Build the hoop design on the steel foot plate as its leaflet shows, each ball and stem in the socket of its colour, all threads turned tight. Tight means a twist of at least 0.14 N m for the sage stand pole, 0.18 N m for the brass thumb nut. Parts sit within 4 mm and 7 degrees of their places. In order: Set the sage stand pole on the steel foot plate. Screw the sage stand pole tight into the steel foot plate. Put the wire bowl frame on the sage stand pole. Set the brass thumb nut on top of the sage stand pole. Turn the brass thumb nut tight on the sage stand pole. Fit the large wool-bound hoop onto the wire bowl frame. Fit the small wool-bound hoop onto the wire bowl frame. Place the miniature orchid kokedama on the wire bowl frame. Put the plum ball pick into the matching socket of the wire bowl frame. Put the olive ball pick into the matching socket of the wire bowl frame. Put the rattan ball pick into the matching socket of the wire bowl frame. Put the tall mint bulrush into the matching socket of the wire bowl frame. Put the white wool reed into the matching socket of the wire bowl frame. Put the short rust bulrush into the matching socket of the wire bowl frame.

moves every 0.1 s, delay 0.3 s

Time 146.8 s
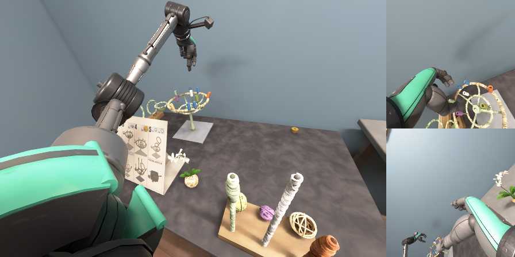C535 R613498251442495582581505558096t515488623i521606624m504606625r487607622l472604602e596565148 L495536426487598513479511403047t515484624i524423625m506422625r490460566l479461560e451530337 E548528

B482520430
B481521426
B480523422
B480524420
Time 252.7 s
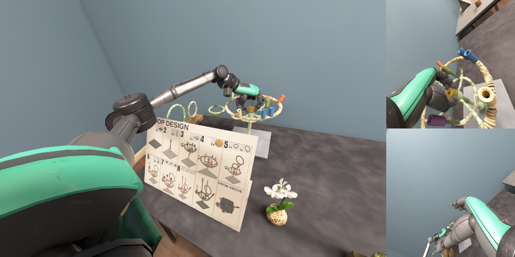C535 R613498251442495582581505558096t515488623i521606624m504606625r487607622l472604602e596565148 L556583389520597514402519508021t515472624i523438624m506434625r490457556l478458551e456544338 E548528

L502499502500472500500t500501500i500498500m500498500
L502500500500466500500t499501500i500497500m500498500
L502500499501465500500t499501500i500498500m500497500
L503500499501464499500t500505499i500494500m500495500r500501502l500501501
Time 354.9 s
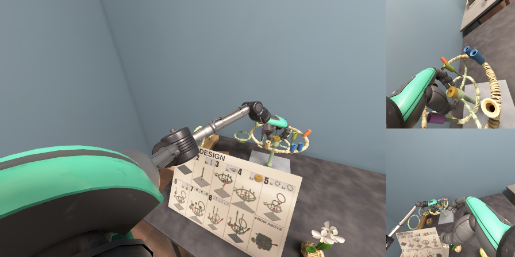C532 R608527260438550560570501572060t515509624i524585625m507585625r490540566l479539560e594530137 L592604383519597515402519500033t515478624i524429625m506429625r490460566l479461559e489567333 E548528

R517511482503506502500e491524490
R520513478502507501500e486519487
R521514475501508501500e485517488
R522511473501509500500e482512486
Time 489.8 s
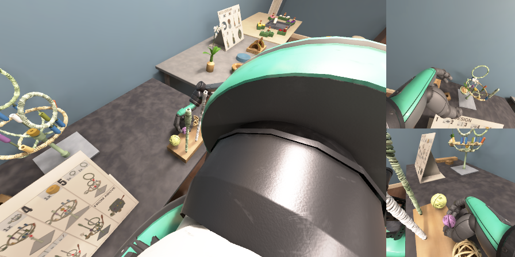C552 R502641358508582443401499484027t515526623i523568624m506569624r490540560l479540554e565557340 L372539208521553582597500475076t515499624i524408625m506407625r490460566l479461560e434583148 E445550

E607468
Ri499490497m500489496r499501499l500501499 E631461
Rt501520494i499489497m500488496 E643458
E642459
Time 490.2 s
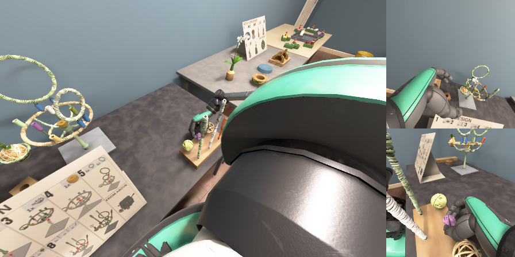C549 R526642355497582442400499503023t515529623i523566625m506568625r491541558l479540552e585558326 L370540233537553576590500457076t515499624i524408625m506407625r490460566l479461560e420584162 E456547

Rr500501499l500501499 E626463
E599471
E563481
hold
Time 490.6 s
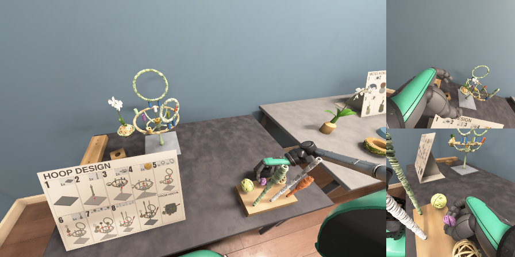C540 R592646321466582453419499559020t515530623i523564624m507566624r490542557l479541551e624561263 L394543306573553543551500414076t515499624i524408625m506407625r490460566l479461560e396587220 E490537

hold
Rt502520493i499491498m499488496r500501500
hold
hold
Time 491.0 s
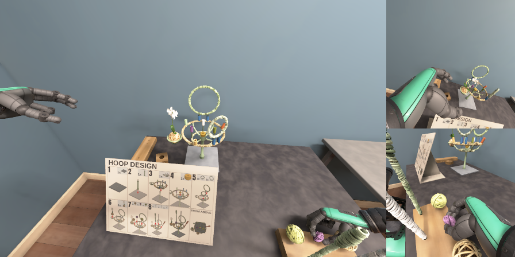C535 R613647293454582465438499579018t515531623i523563624m507565624r490542556l478542551e629563229 L419544333582553521525500403076t515499624i524408625m506407625r490460566l479461560e397589250 E506532

hold
R500491500
R500481500t501514496i500495499m500493498
R501472502500501499500t500509498i500498500m500495499
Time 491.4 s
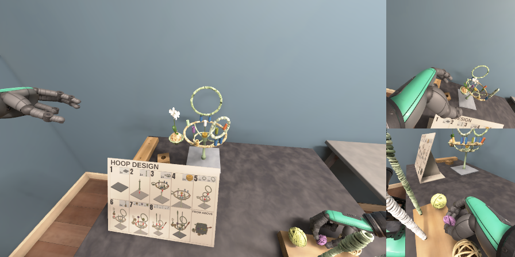C535 R614647292454582465439499579017t515532623i523562624m506565624r490543556l478542551e629563228 L420545333582553521524500403076t515499624i524408625m506407625r490460566l479461560e398589250 E506532

R500468508t500505499i500499500m500496499
R500469524500503498500t500503500i500500499m500497499
R500474540501506497500t500501500i500501500m500498499r500500501l500500501
R500478549502507497500r500499502l501499502
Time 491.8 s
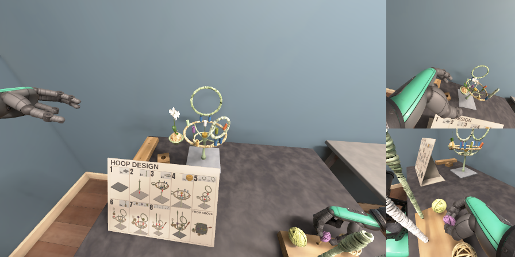C535 R614639293454582465439500579017t515531624i523563625m507565625r490543556l478542551e631558226 L420545333582553521524500403076t515499624i524408625m506407625r490460566l479461560e397589250 E506532

R500479550502507497500t500501499i500501500m500498499r500499503l501499503e495511522
R500478550502507496500i500501500m500498499r500498503l501499503
R500477549502507495500t500501500r500499503l500499503
R497475548501507496500t500501500m500499500r500499503l500499503
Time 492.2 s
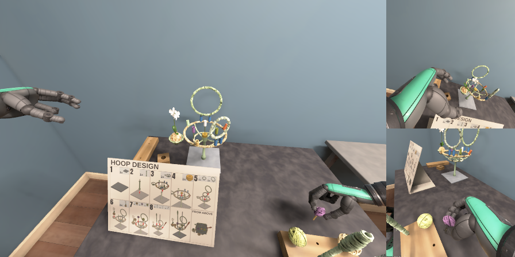C535 R614628309455584470446500584021t515529624i524564625m507566625r490542558l478541552e630558229 L420545333582553521524500403076t515499624i524408625m506407625r490460566l479461560e397589250 E506532

R495471545501508496500r500500503
R490466540502509496500l500500502
R486461533502509497500r500500502
R481456523501509498500
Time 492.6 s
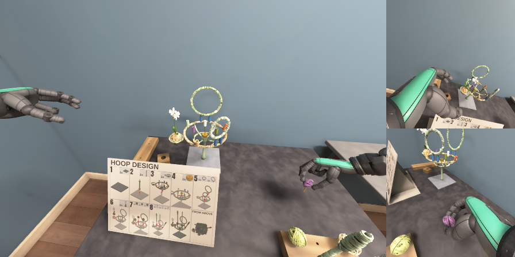C535 R613618331457587476455502589024t515527624i524565625m507566625r490541561l479540556e627562241 L420545333582553521524500403076t515499624i524408625m506407625r490460566l479461560e398589250 E506532

R477453514501510498500l501500501e506483497
R475452507501510499500
R474452503500509500500
R474452501500508500500r500499501
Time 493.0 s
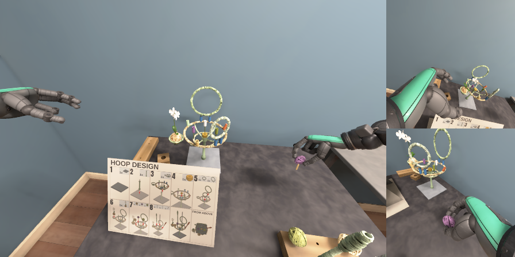C535 R607601343458589483467502595024t515527625i524565625m507567626r490541564l478540557e626559247 L420545333582553521524500403076t515499624i524408625m506407625r490460566l479461560e398589250 E506532

R474452501500508500500
R474452501500508500500
R473452501500508501500
R472453503500509501500
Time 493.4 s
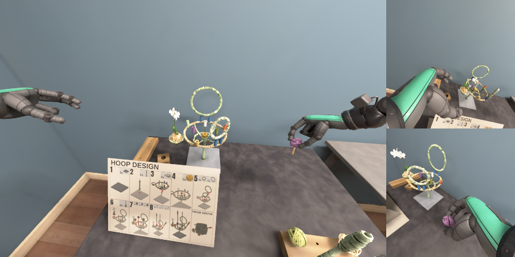C535 R596580345457590489480502598025t515526625i524566625m507567626r490540564l479540558e629553244 L420545333582553521524500403076t515499624i524408625m506407625r490460566l479461560e398589250 E506532

R471454505500510500500e496489515
R468457510500511501500
R466462516501512502500
R464470523502514502500
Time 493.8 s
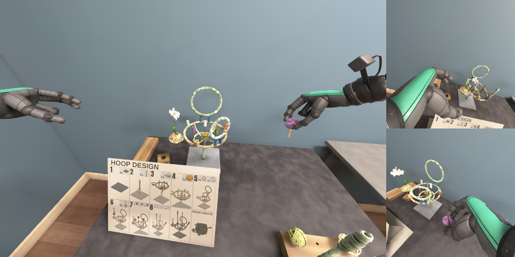C535 R584560346455589495493502600025t515526625i524566625m507567626r490540565l479540558e628549247 L420545333582553521524500403076t515499624i524408625m506407625r490460566l479461560e398589250 E506532

R463477529503516502500
R463484534504516503500
R463490537504516504500
R463495539504517504500
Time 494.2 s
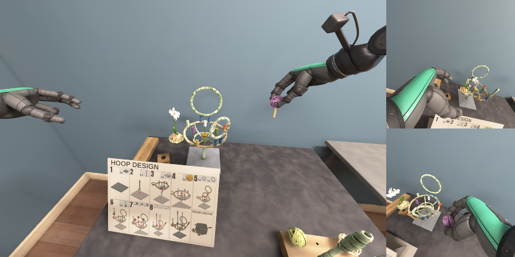C535 R569545355453588506512500599026t515526625i524566625m507568626r490540565l479540558e624545259 L420545333582553521524500403076t515499624i524408625m506407625r490460566l479461560e398589250 E506532

R463497539504517503500
R463500539505517503500e466493531
R462503538505517504500e463493529
R461510535504516503500e460497527
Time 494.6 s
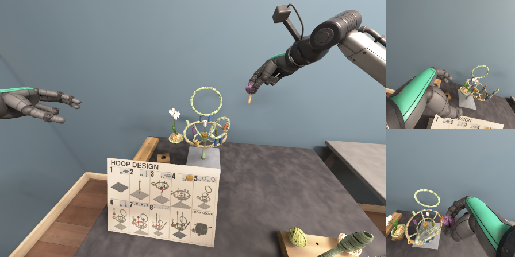C535 R553541371452585521536497593026t515526625i524566625m507568626r490540565l479540558e612543274 L420545333582553521524500403076t515499624i524408625m506407625r490460566l479461560e398589250 E506532

R459518530502515503500e458500524
R460527525501513502500
R461533520500511501500
R463540513499510501500
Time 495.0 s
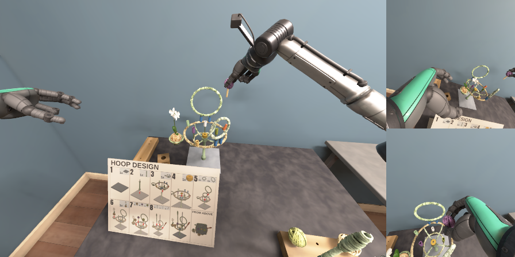C535 R537543387455581536556494582026t515526625i524566625m507568626r490540565l479540558e597540286 L420545333582553521524500403076t515499624i524408625m506407625r490460566l479461560e398589250 E506532

R465543509499508501500
R468544506498507501500
R471541505498506501500e469510505
R476538504498505500500
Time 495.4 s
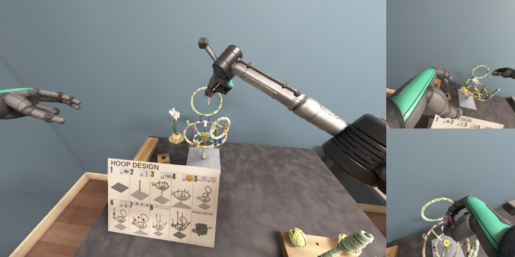C535 R521557395459581543569497572026t515526625i524566625m507568626r490540565l479540558e580543293 L420545333582553521524500403076t515499624i524408625m506407625r490460566l479461560e398589250 E506532

R481534503499504500500
R486530502
R491526501500501500500
R496519500500501500500
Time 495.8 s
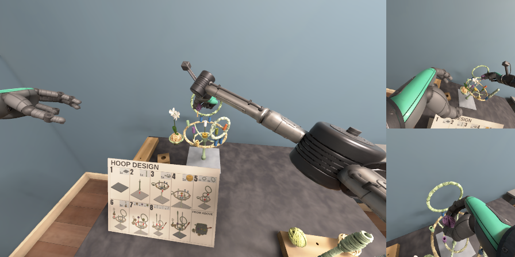C535 R509574397462582543574499567026t515526625i524566625m507568626r490540565l479540558e566548295 L420545333582553521524500403076t515499624i524408625m506407625r490460566l479461560e398589250 E506532

R499515500
R500508500
hold
hold
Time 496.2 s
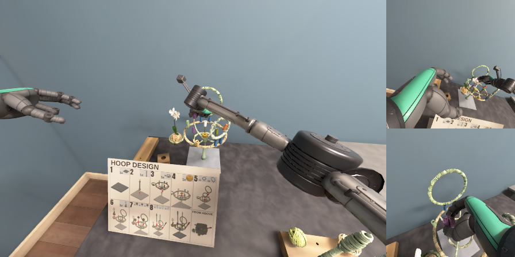C535 R506584397463582544576499565026t515526625i524566625m507568626r490540565l479540558e561553295 L420545333582553521524500403076t515499624i524408625m506407625r490460566l479461560e398589250 E506532

hold
R500500500
R499501500499500499500
R498502499499500498500
R498503499499500498500
R498503499
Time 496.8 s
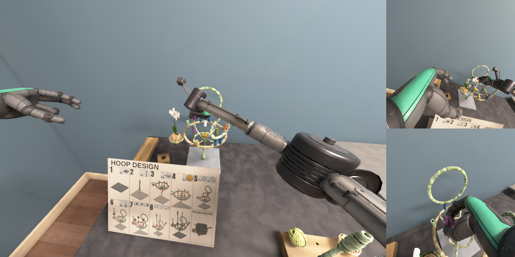C535 R506586398463582544576499565026t515526625i524566625m507568626r490540565l479540558e560554295 L420545333582553521524500403076t515499624i524408625m506407625r490460566l479461560e398589250 E506532

R498504499499500499500e497495501
R499504499e499493502
R500504500500500499500e500495501
R500505500e500499500
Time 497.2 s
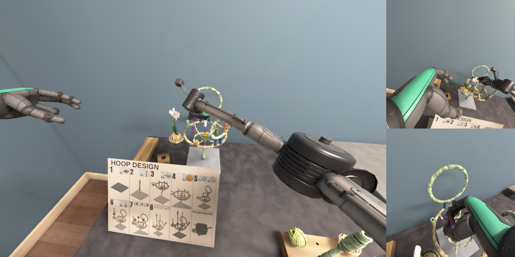C535 R505587397465583543576499565026t515526625i524566625m507568626r490540565l479540558e558553295 L420545333582553521524500403076t515499624i524408625m506407625r490460566l479461560e398589250 E506532

R500505500
R500505499
R500506499
R500506500
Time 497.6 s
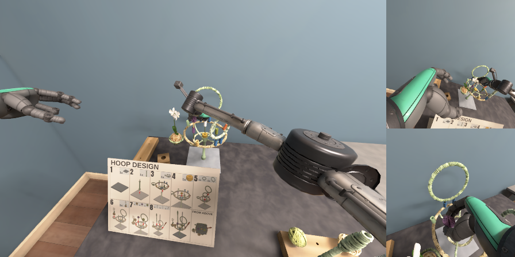C535 R505589397466584542576498565026t515526625i524566625m507568626r490540565l479540558e558551295 L420545333582553521524500403076t515499624i524408625m506407625r490460566l479461560e398589250 E506532

R500506500
R500505500e500497501
R501505500e501495501
R501505500e500497500
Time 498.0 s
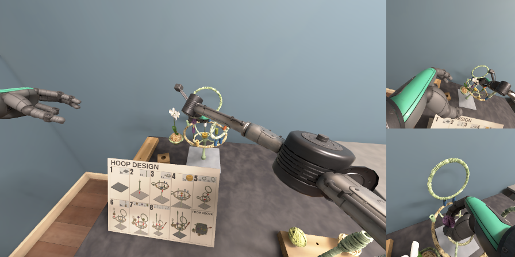C535 R505592397466584542576498565026t515526625i524566625m507568626r490540565l479540558e558553295 L420545333582553521524500403076t515499624i524408625m506407625r490460566l479461560e398589250 E506532

R500505499
R500504499
hold
hold
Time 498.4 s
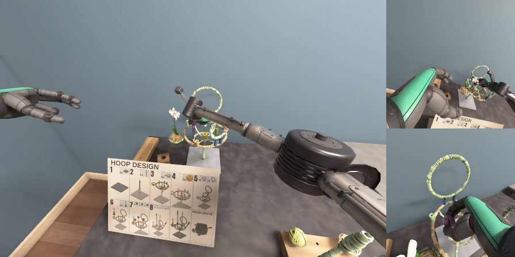C535 R505594397466584542576498565026t515526625i524566625m507568626r490540565l479540558e558552295 L420545333582553521524500403076t515499624i524408625m506407625r490460566l479461560e398589250 E506532

hold
hold
Re498510499
Re496517498
R499500500e494518496
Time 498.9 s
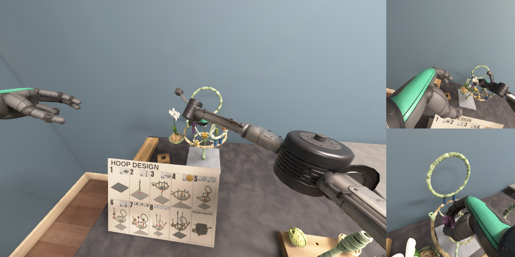C535 R505596397466584542576498565026t515526625i524566625m507568626r490540565l479540558e558552295 L420545333582553521524500403076t515499624i524408625m506407625r490460566l479461560e398589250 E506532

Re493517495
R500499501e492516495
Re495511497
R500500500
